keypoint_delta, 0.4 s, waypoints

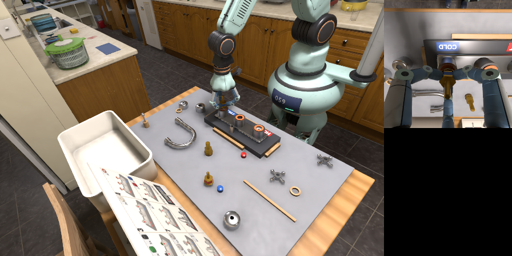R 68 511 701, 0 100 0, 17 0 -99, 20, tips 0 -19 131, 16 8 132, -14 9 132. Base. Camera 1472, -8 66 75, 99 12 0

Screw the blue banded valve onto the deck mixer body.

R500505500502499486498500514t500511493i482495488m514488488 B500500500
